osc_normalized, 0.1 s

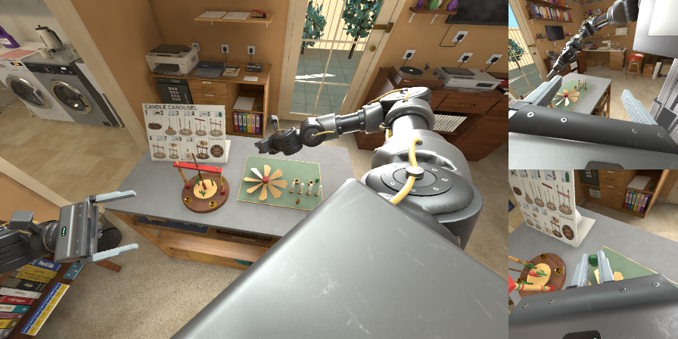R 561 -450 218, 79 -5 -61, -8 -100 -1, 17. L 427 53 369, -37 -93 -7, -88 37 -29, 110. Base. Head -39 50. Camera 110 -49 756, 50 -41 -76, -64 -77 0

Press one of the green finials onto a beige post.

[0.075, 0.115, 0.039, 0.000, 0.000, 0.000, 1.00, 0.000, 0.000, 0.000, 0.000, 0.000, 0.000, -1.00, 0.000, 0.000, 0.000, 0.000, 0.000]
